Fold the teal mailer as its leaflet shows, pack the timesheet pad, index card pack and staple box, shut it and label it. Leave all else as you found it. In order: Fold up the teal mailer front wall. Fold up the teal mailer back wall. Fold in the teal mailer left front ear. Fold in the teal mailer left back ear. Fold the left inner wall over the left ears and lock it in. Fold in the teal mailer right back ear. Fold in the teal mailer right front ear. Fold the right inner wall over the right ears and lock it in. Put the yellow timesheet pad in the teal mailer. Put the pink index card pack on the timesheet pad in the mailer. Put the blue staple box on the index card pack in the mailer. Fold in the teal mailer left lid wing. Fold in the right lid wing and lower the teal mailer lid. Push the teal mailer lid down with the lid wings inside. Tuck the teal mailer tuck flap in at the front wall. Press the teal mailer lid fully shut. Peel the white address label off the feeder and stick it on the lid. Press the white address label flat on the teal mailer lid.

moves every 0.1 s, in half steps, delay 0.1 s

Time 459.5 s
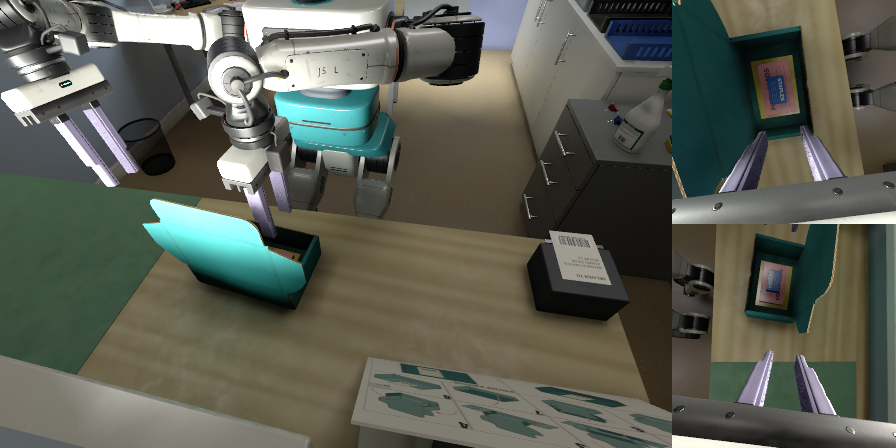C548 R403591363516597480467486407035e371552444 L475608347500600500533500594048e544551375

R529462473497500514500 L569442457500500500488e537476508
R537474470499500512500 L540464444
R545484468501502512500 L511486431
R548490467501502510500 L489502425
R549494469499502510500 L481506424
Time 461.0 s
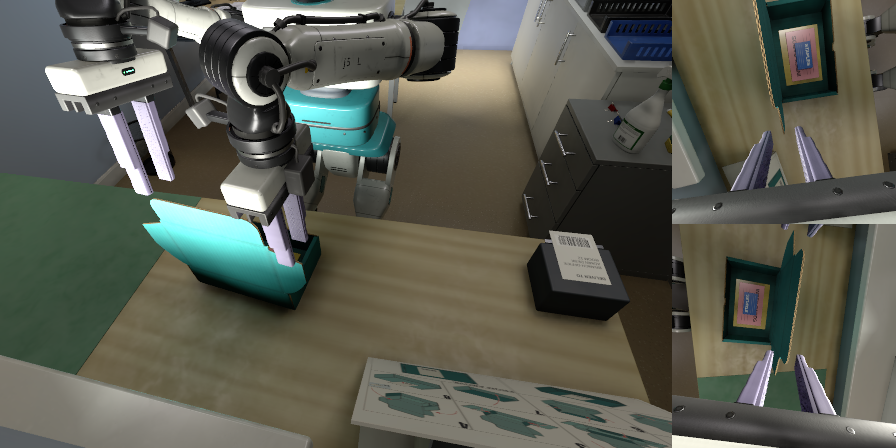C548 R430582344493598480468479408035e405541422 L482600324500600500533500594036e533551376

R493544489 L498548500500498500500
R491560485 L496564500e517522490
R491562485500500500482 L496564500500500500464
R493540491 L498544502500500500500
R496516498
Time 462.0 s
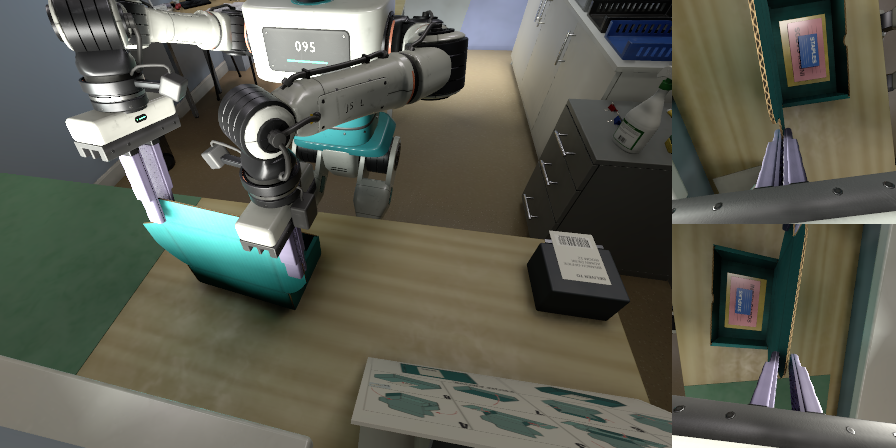C548 R429596341493598480469479407009e402548420 L481614324500600500532500595002e537557374

R505500511498500500495 L502500504
R507500515496500502500 L502500504
R505500515494502501500 L501500506
R505500513488502503500 L501500506
R505502513477500508500e459486532 L501500506
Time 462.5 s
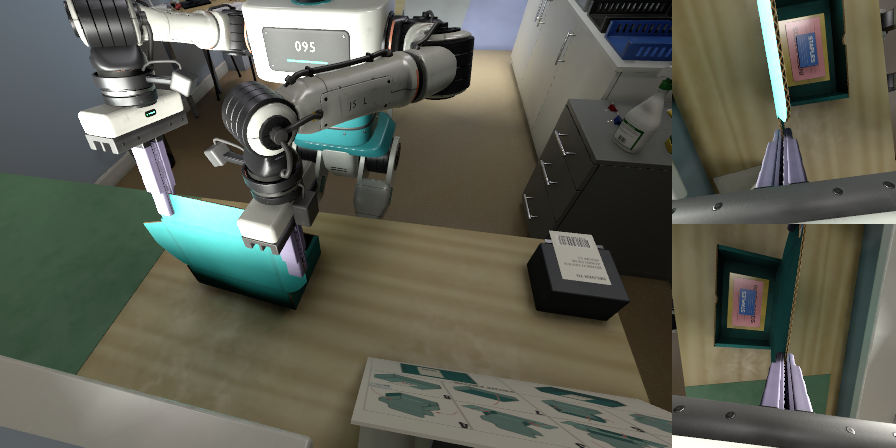C548 R430596344491596475469473409002e396547423 L482614325500600499533501595002e539556373

R503502512467500511500
R503504512461500512500 L502500504
R503504510458500514500
R503506508460498514500
R501506506461498512500
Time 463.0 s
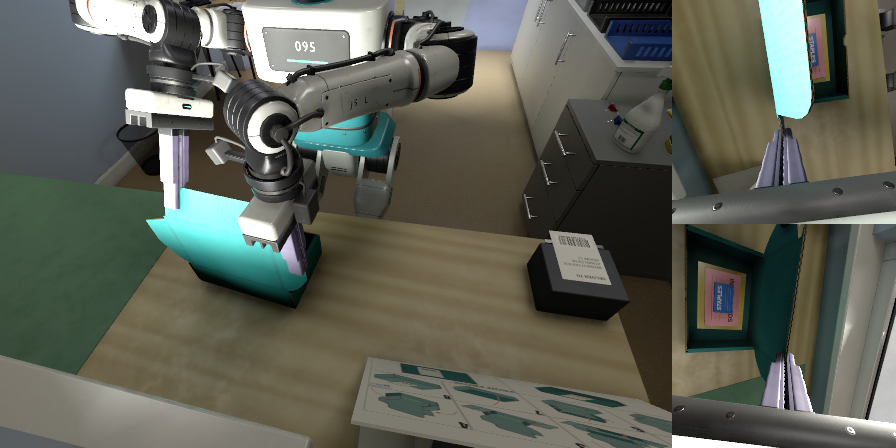C548 R431597347479579442474438426002e385544433 L482614325500600499533501594002e540556373

R501506506463500512508
R502504504
R500500498508498497519
R499498494525498490500
R498498496529498491512 L500500500
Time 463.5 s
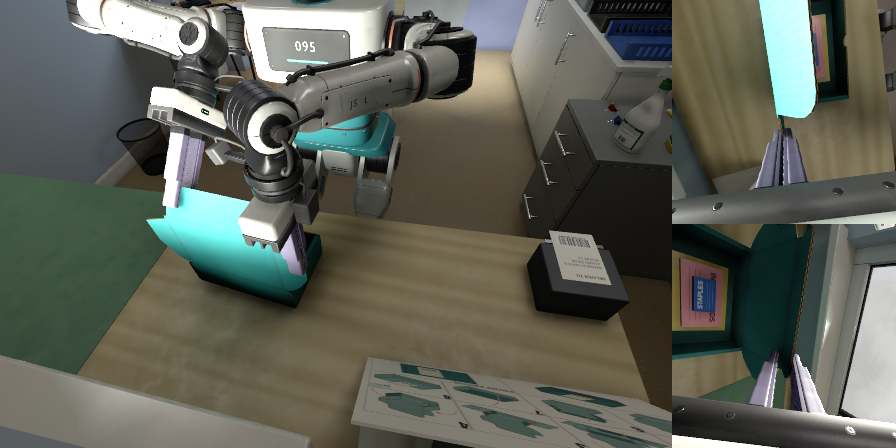C548 R431597347478573435476432431022e384544434 L482614325500600499533501595002e539556373

R498498496527500491500
R499496494525500490505 L500500498
R486496499527500491500
R467496507527500491500
R452500513527500491500
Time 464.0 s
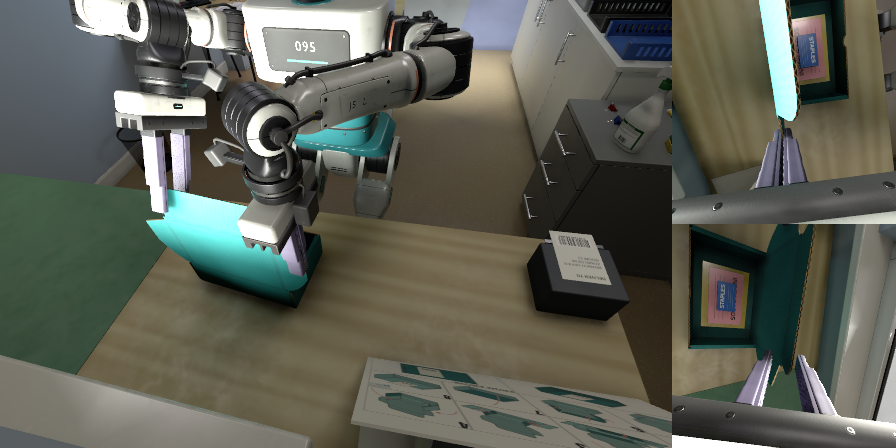C548 R427596347485589457471455416037e387545431 L482614325500600500533500595002e538556374

R442506514531500489500
R445516509537500488500
R458524502542500486500
R472534501539500488497
R480544500531500491500
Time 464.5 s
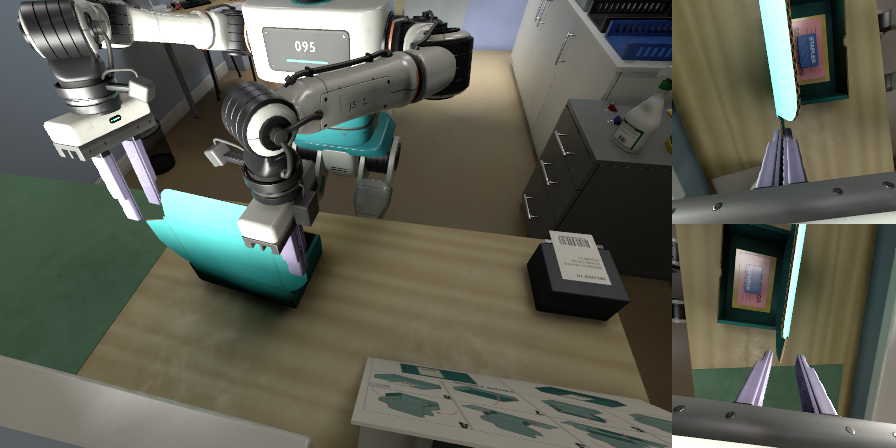C548 R414601349498600492468491406037e392550424 L482614325500600500533500595002e539556374

R486556499519500496494
R492564499506500499500
R496552500500500500470
R498524500
R500504498
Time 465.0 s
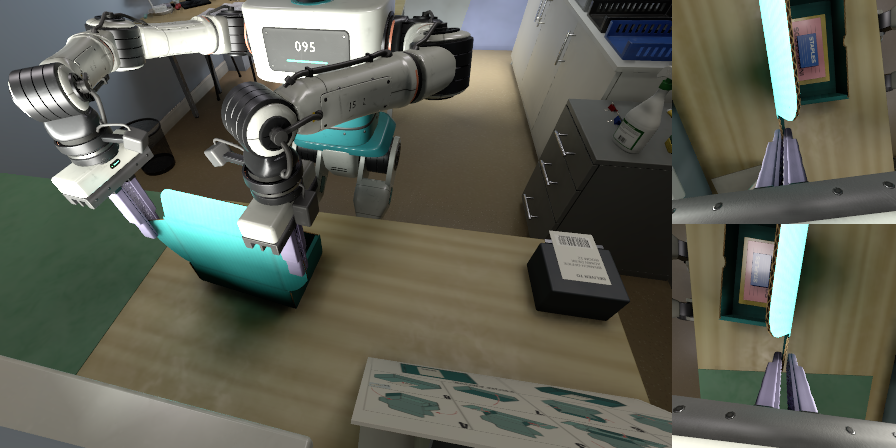C548 R413614349500600500468500405002e394557421 L482614325500600500533500595002e538556374

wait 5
L498502500
hold
hold
R507502511498530502500 L501502514498472500500
R516502524498558502500 L505502529498442502500
R520502526498566500500e478484520 L505502535498434502500e538486502
R522502524500566500500 L501502534500434502500
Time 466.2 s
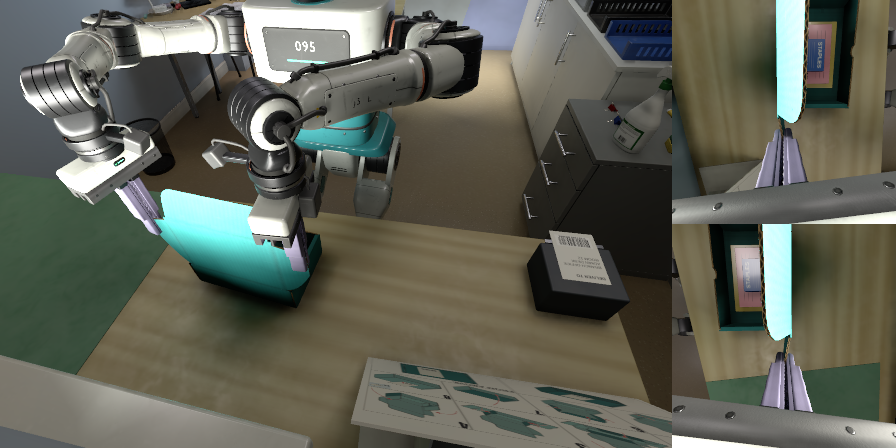C548 R414614352500600498443498418002e389555425 L483614329499600498505502600002e545555374

R524502522500566498500 L497502532500432502500
R524502520498568498500 L491502529500432502500
R524502516498568498500 L489504527498432504500e508488503
R527502513498566498500 L487504527498434504500e508486505
R527502511496566498500 L484504524497434506500e506488505
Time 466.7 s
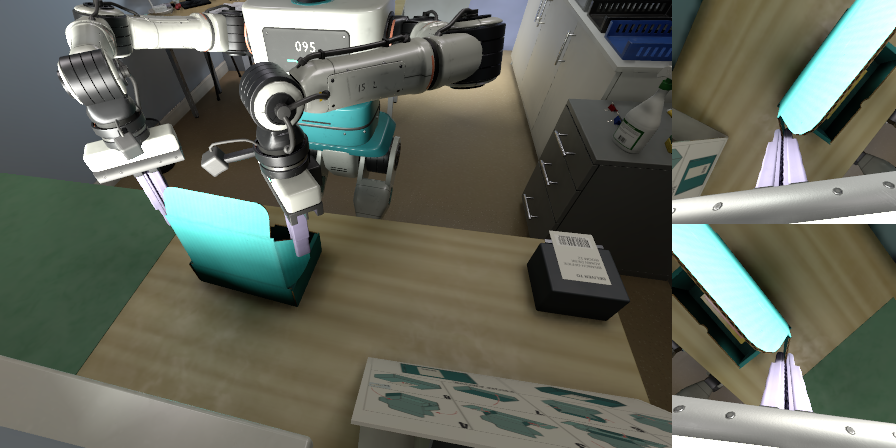C548 R420615357498600494405497468002e387552427 L482615337499600495444503583002e549552374

R527502509496568496500 L484504523497432506500e504488504
R525504507494566495500 L482506522495434508500e504488504
R526504505490564495500 L482506518493436509500
R521508506484556496500 L484510519489446513500
R517510510480542500500 L492514519483458514500
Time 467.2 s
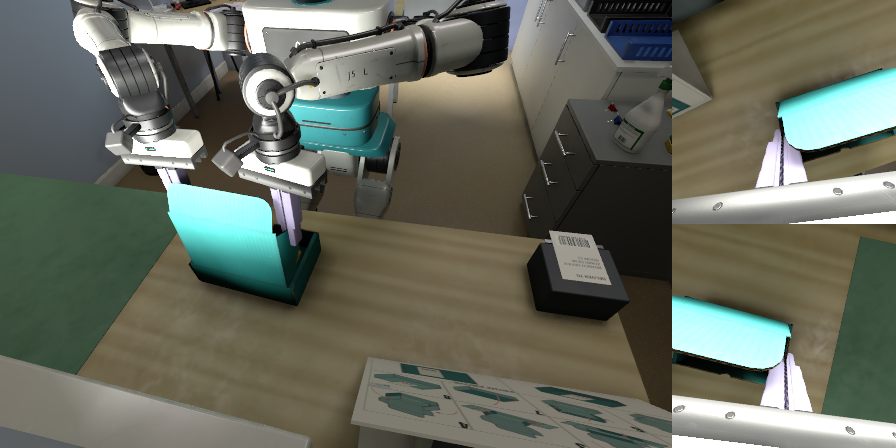C548 R428616359496599487404500529002e386549429 L477616342496599488406501535002e551548376

R512514517474524503500 L500518520475476514500
R506518521467510509500 L508522521467492513500
R504522520465502511500 L510526519463498512500e539490510
R504526519467502513500 L510528517463498512500e527494507
R502526518467502513500 L511530515463498512500e516498504
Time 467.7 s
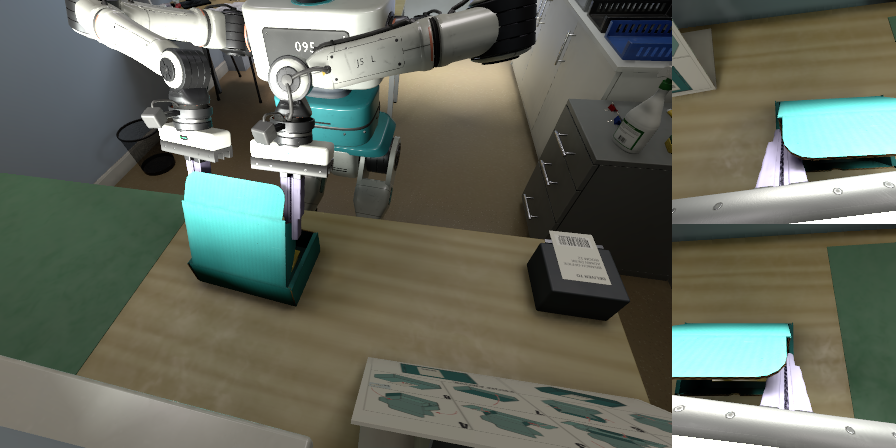C548 R431621364486589458409505541002e381546436 L477621348486590458403495522002e560546378

R502528518465502513500 L509530515463498512500e502504498
R501530514465502511500 L509530511463498512500
R501530512465502511500 L507532509463498512500
R499530510465502513500e526532460 L507534507463498512500
R501528508467502511500e530538457 L505530507465498513500
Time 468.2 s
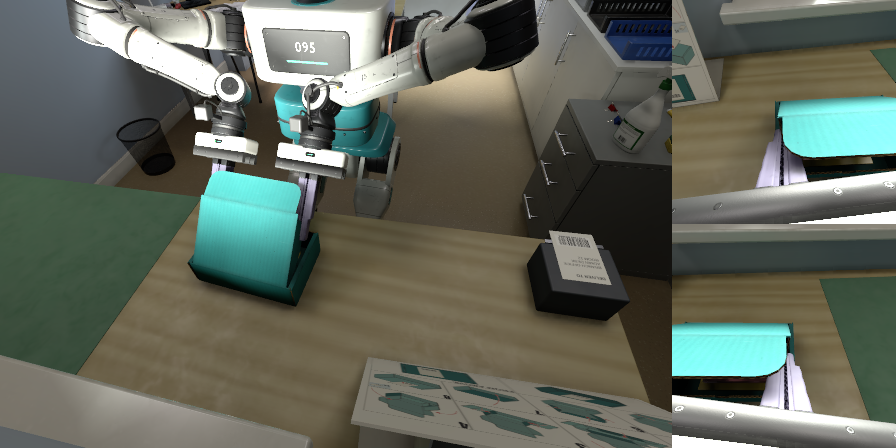C548 R432629368476566429408509539002e384551430 L478629352476567430403492525002e556551375

R499518506479502506500e519528472 L504518502477498508500
hold
hold
hold
L502500496500500502518
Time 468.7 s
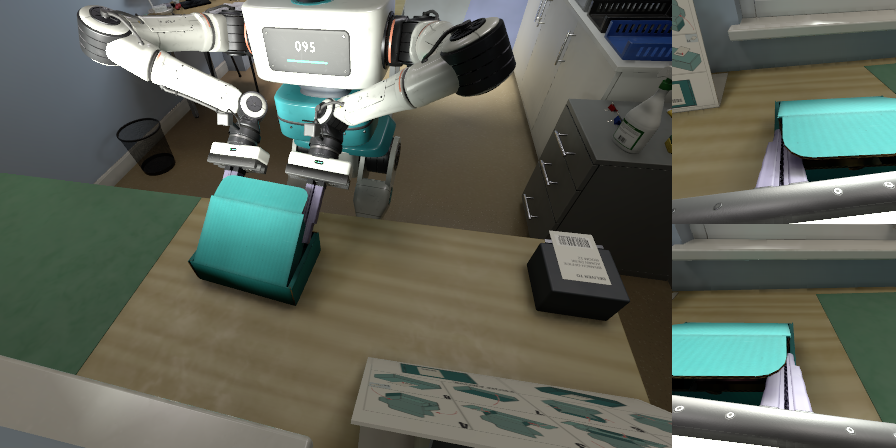C548 R433632369474556421408510538002e387555426 L478632353474557422404491526002e552555374

R498498500
L504500498498498502500
hold
L500500498
hold
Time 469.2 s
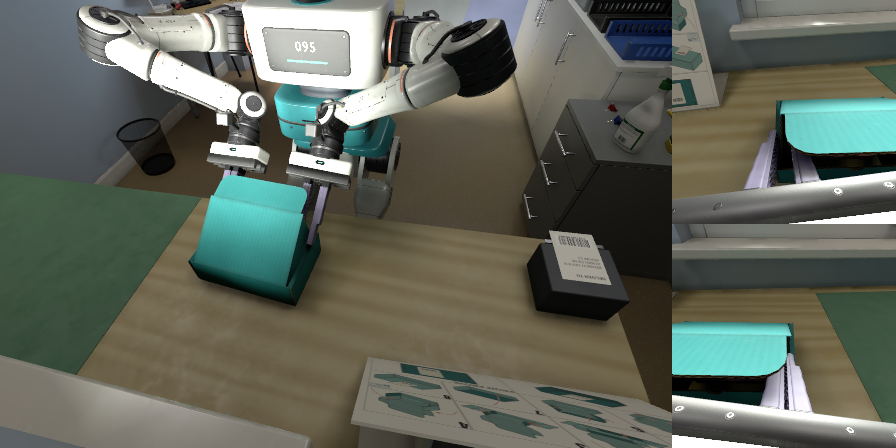C548 R432632369474557422408510538002e386555427 L479632353473556422404490525020e552555373

L502498502502500500500
L508492525510500497500
L515486548519500494500
L518482558523500492500e517466514
L525482553525500490500e526462517
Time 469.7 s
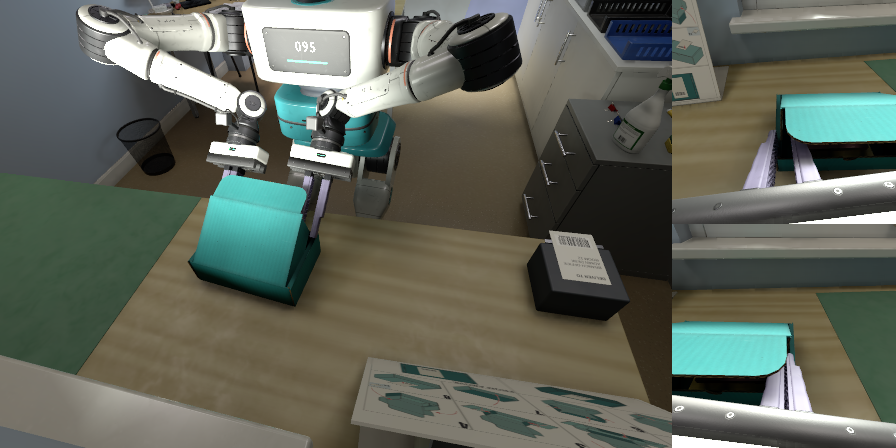C548 R432632369474557422408510538002e386555427 L481630360475564427403490524020e555551375

L546480519531500487500
L564476484537500488507
R500500498498500500500 L560470464541504492500
L545464456544508500527
R500500500 L519458448545514512500
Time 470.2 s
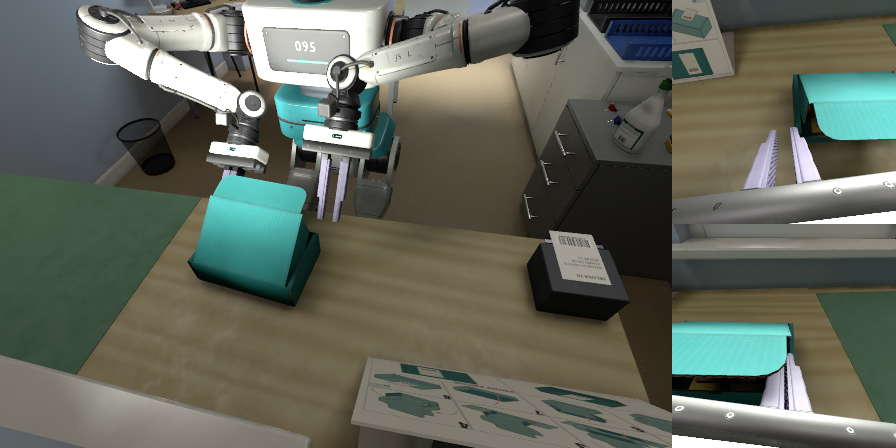C548 R432632369474556422408510538002e386555427 L495623360481586454403491523023e583548385

L496452441546520523529
L475454445542520524500
L458464456538518522510
L434480471531514515500
L413496485523510506510e412500457
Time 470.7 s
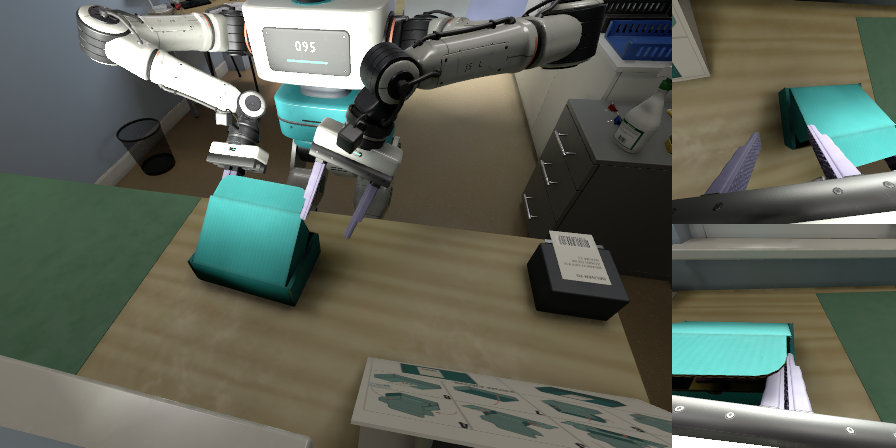C548 R432632369474556422408510538002e386555427 L489611345459591496412462529073e581554382

L404504495520510502500e399500460
L412512495518508502500e405510466
L442534496512504501500
L470554497506502503500
L490564499
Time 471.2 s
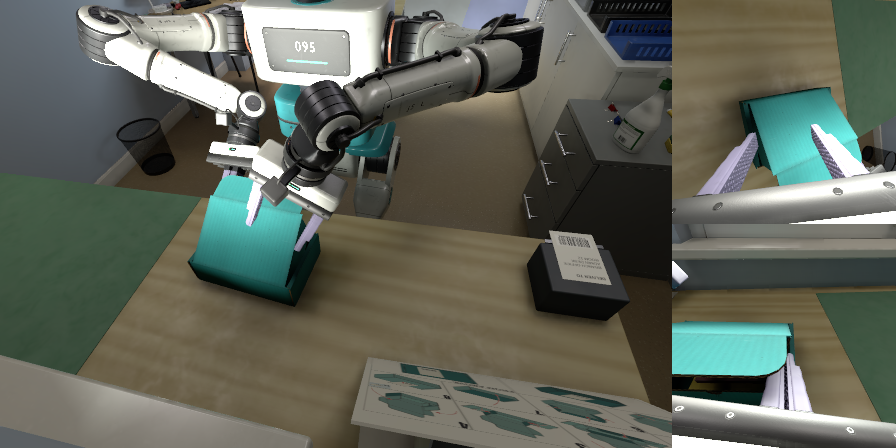C548 R432632369474556422408510538002e386555427 L468616344458589514415455529083e560558374

L498564500
L500556498
L502546498e500512498
L502542500e498510498
L504546500
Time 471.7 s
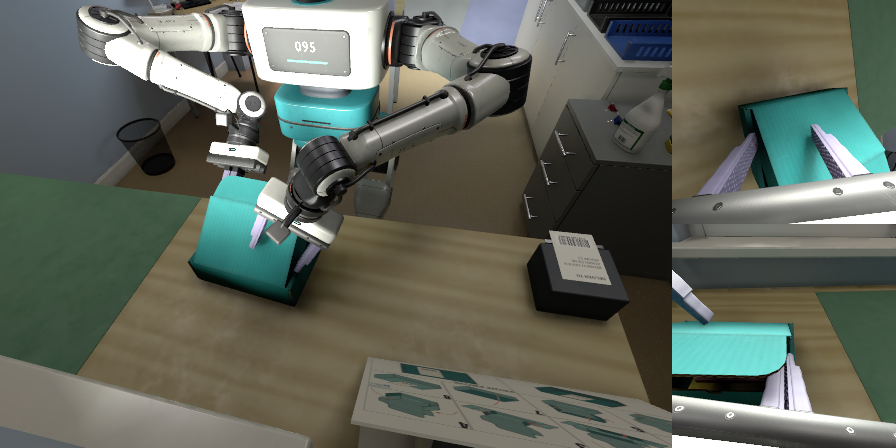C548 R432633369473557422408510538002e387555426 L467630344456588514416453528084e561564373

L504550500500500496500
hold
hold
hold
R502494496498500500518
hold
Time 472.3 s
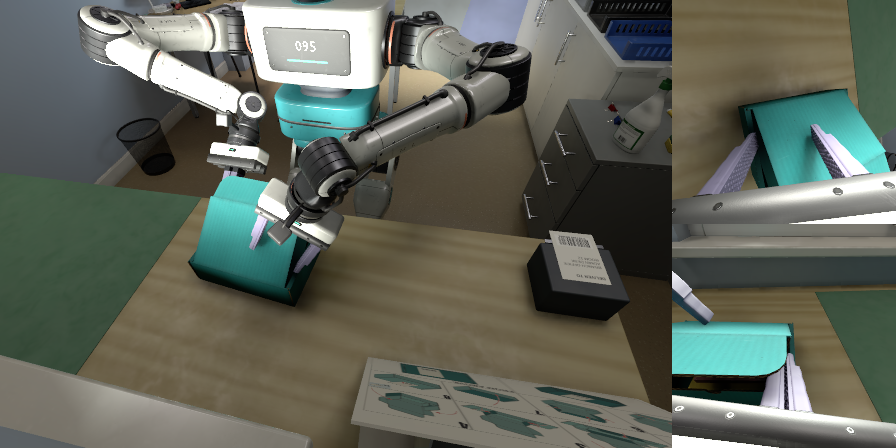C548 R432633369473557422408510539002e387555426 L467630344456589514416453528083e561564373

hold
L504548500500502496503
R503498510504498498500
R513492535515500495500
R519486552523500492500e492468519
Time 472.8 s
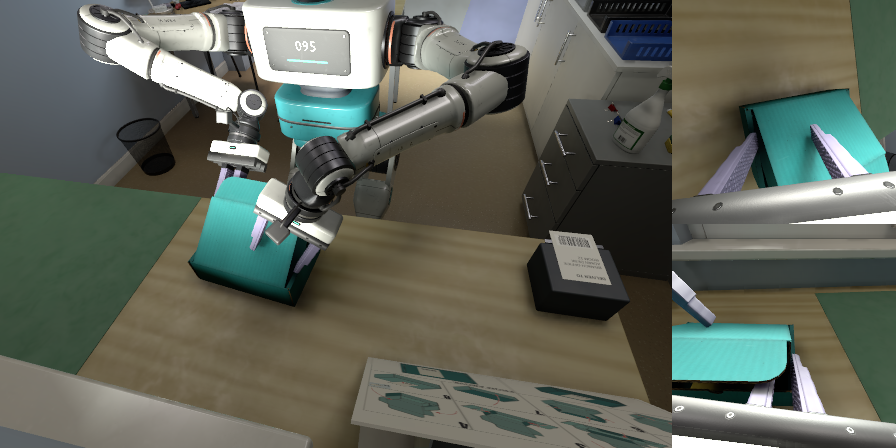C548 R433631372474558423408510538020e386553428 L467630344457589513415455528082e560563373

R521484556525500492500e492464521
R493484546529500491500e465468549
R449480529539500488500
R430472519543492492497
R442464512538476502500
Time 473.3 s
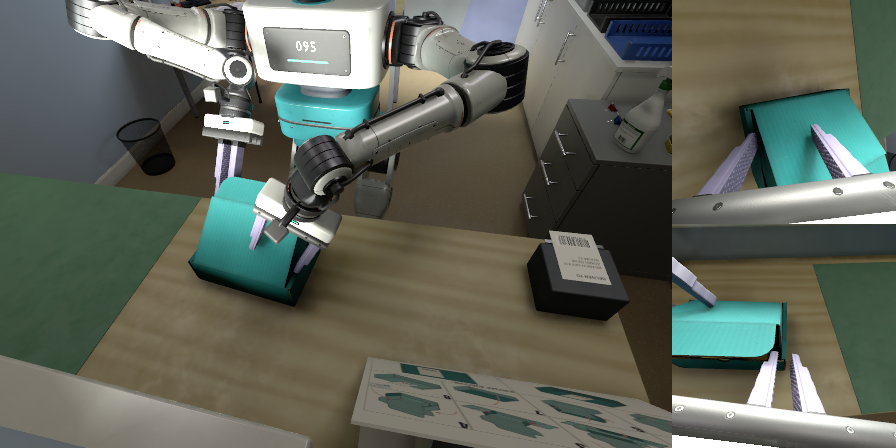C548 R429625385480580443409506540020e373545446 L467630344457590513415455529083e560563373

R467458507533456515500
R490454503527436527500
R504454502521424534500e507474515 L506546501
R508456501519422536490e511472507
R520464502516422538483e521472492
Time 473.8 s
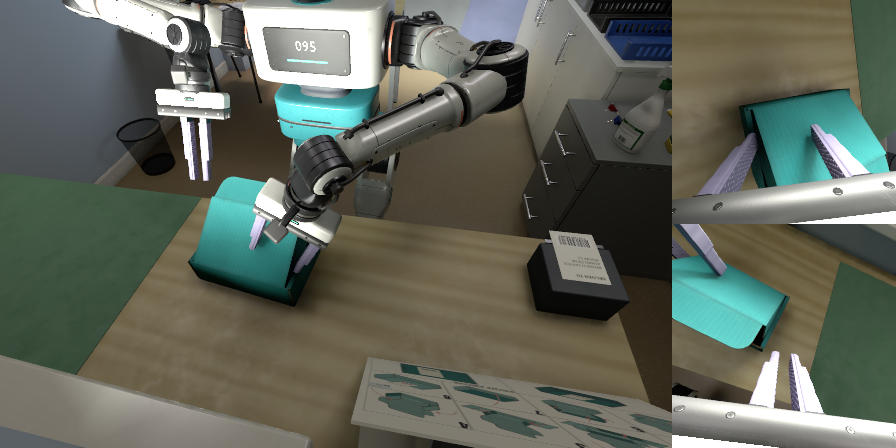C548 R424612387487590458403480487007e370540456 L467630344457590513415456529083e560563373

R540474504510420543500
R560484506504420545500
R575494509501422546500
R584502502496434542500e573458449
R586508488491452533500e584462446
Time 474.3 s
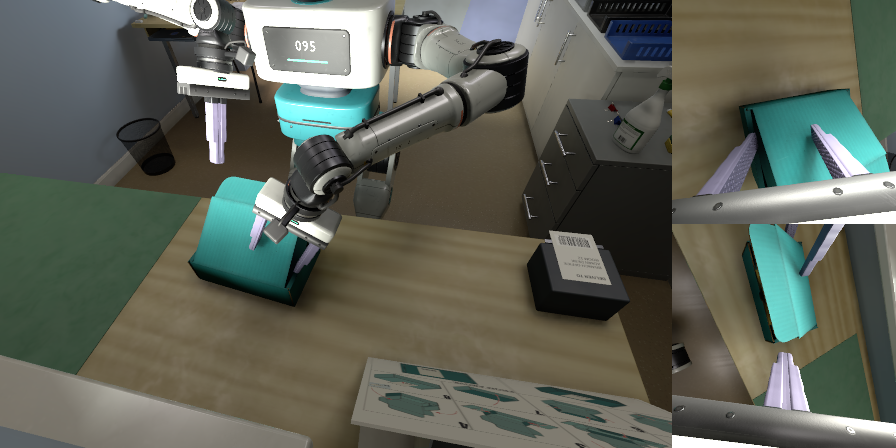C548 R439606390482586452453449428000e385530445 L467630344458590513415456529084e560563373

R583516472486470523500e594474439
R583522456481488512500
R564522462483498506500
R530512481492500501500
hold
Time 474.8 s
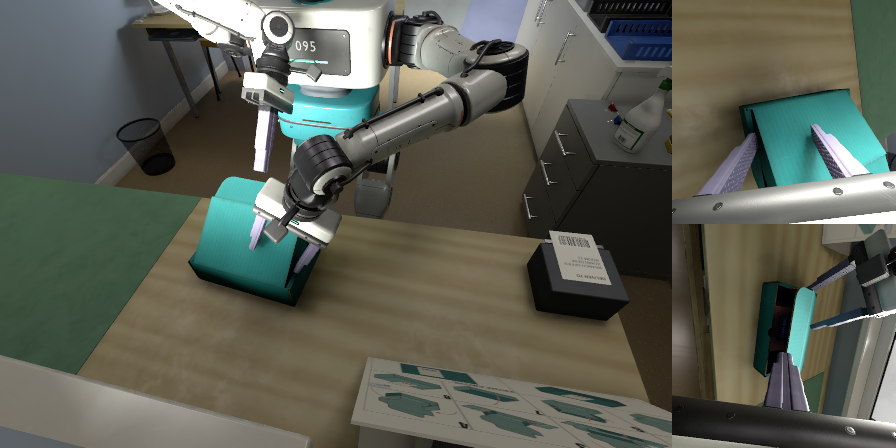C548 R459610383478574437477433429000e407526431 L467630344458590513415456529084e559563373

hold
hold
hold
R499504494
R497504492
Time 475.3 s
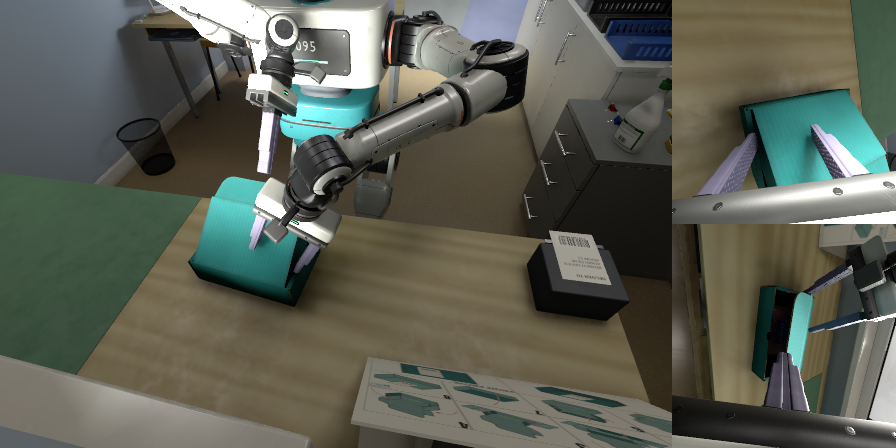C548 R459610383479574436476433430000e407526431 L467630344458590513415456529084e560563373

R497504492500500500500
hold
hold
R498506484
R495510473502502500500
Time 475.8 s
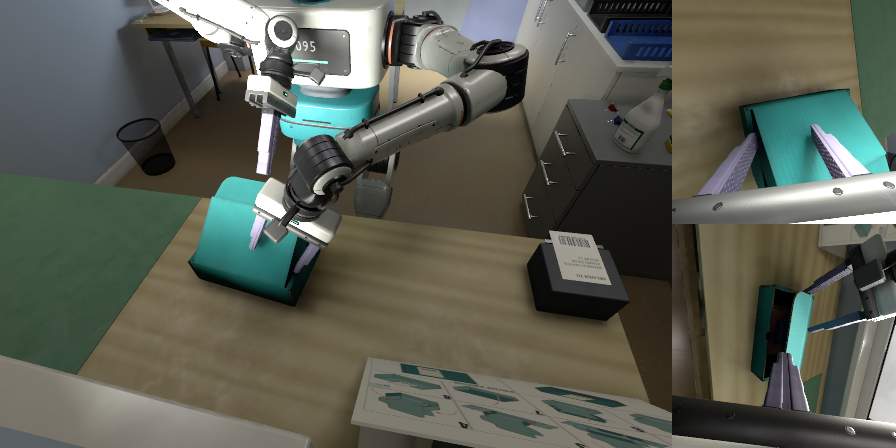C548 R459611382479574436476433430000e406527431 L467630344458590513415456529084e560563373

R493516473
R494522479
R497526486
R497530488
R497538488
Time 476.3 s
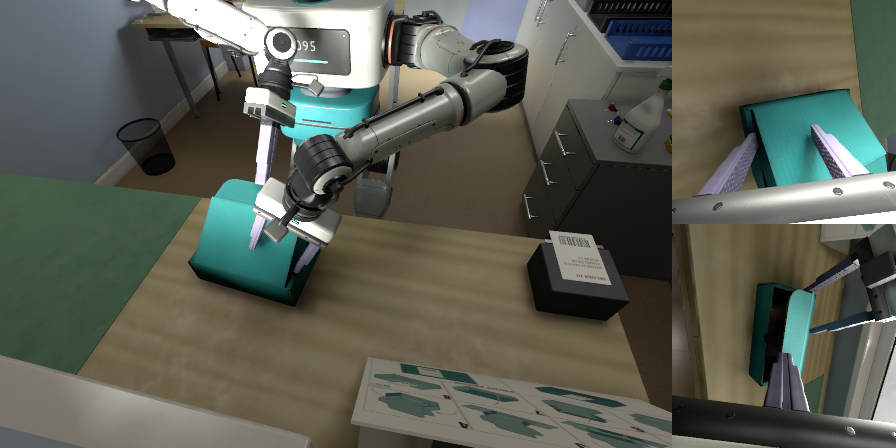C548 R458616379478575437476433429000e407530428 L467630344457590513415456528084e560563373

R497542486
R497544486502500498500e506518484
R498544484508500497500e499518488
R496542483517500494500
R496536480523500490500 L506546501504502502500
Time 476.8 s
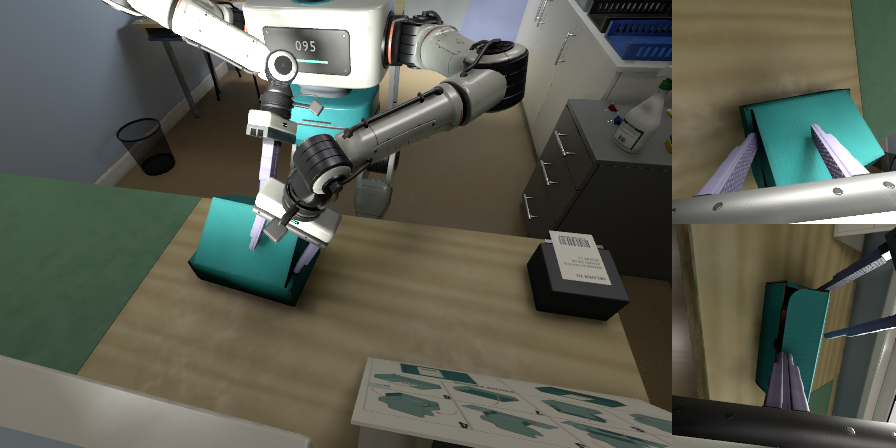C548 R457626377480579442474439425000e406536424 L467630344458590513415456529083e559563373

R494532475529500491500
R493530471529500491500
R491526467525500490500
R489522467521500492500
R492514475513500493500
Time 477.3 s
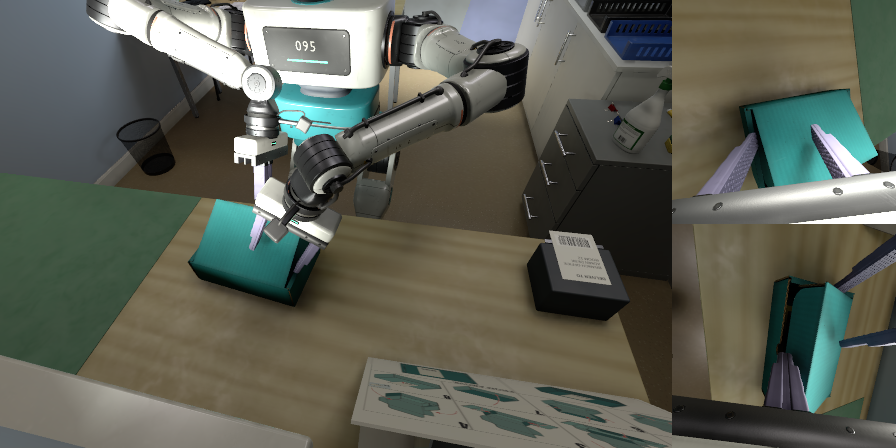C548 R455632371487592463470461413000e400543423 L467630344458590513415456529083e560563373

hold
hold
hold
R500506496 L504548500501502490500
R502506498 L502552500496502480500
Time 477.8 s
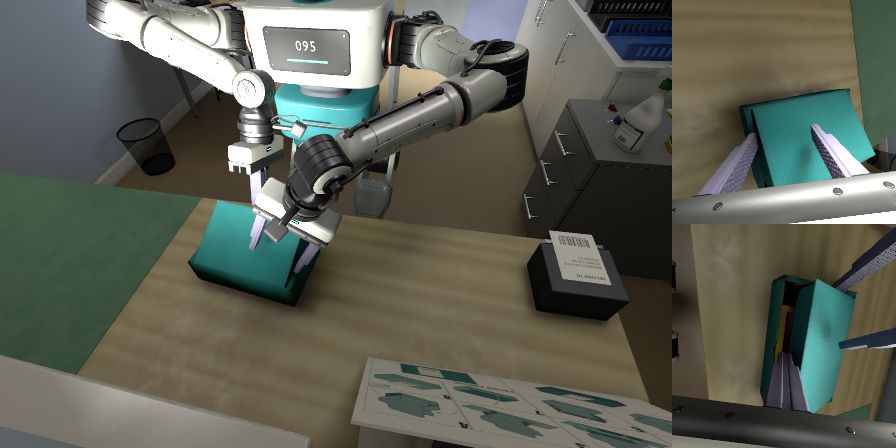C548 R455633370488593465469463412000e399544423 L466631344461591512414459529083e558562373

R502506500 L502552502494500477500
R504506502 L504550500496500480500
R499500514 L504546502496502478500
R493492525 L504546500494502475500
R481484534 L504544500493500473500
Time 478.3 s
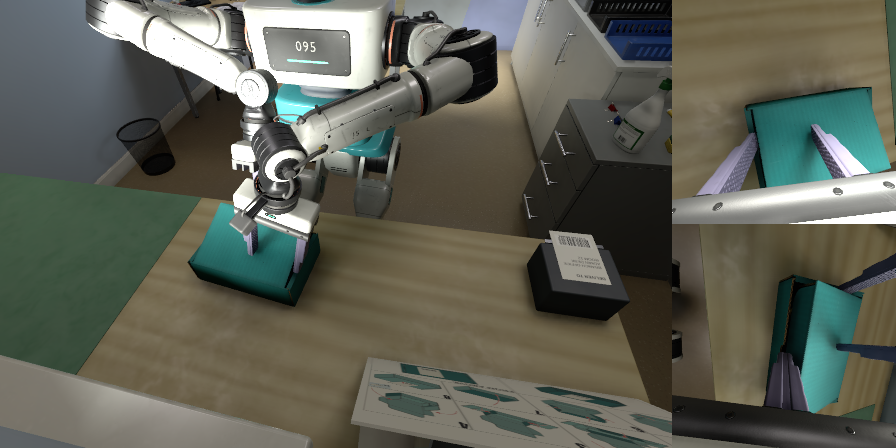C548 R455633374488593465469463412000e398543424 L466633344482598505407482531084e544558373

R470482539 L506542501492500475500
R456480540e458478542 L506538501492500477500
R448478535 L506536501494500479500
R466488519 L506532501497500488500
R489498505
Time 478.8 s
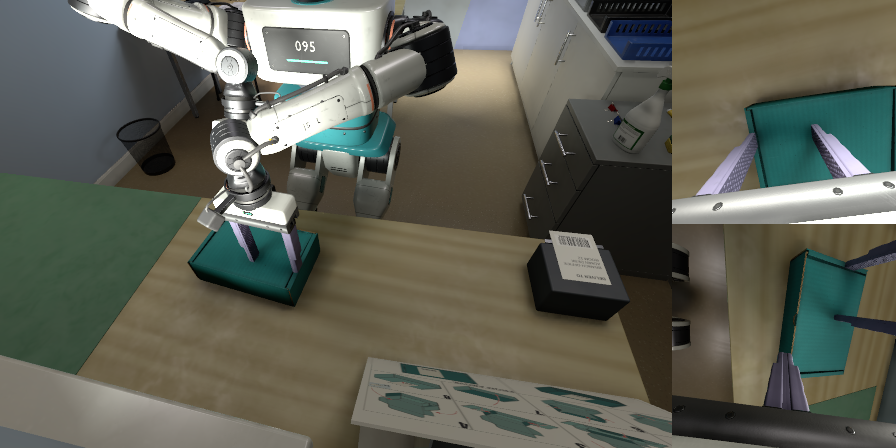C548 R445628384489593464469462413000e387539434 L465636344502600498405502532085e532556375

R498502498502500502500
hold
R496500496500498498500 L506522501
R475488489499496488500 L506486501e498488504
R451476483498492476500 L512448501502502496485e503466510
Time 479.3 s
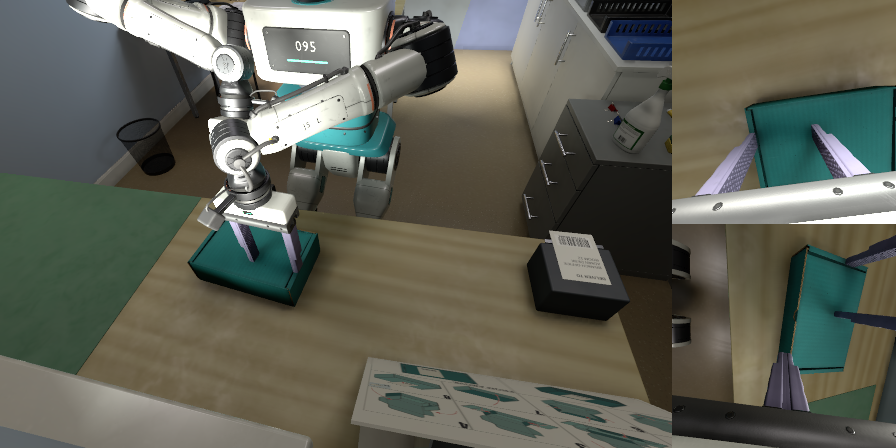C548 R442626383492593464470463412000e383540438 L466635344502600499405502532085e532555375

R443468482499490470500 L536428504496510498500
R445468483499490470500 L571440509490518495462
R452474473501490472500 L605462510489526493500
R459480466503492472500 L625476514487534491460e621466518
R474490453507494471500 L633482515487536491468e628474529
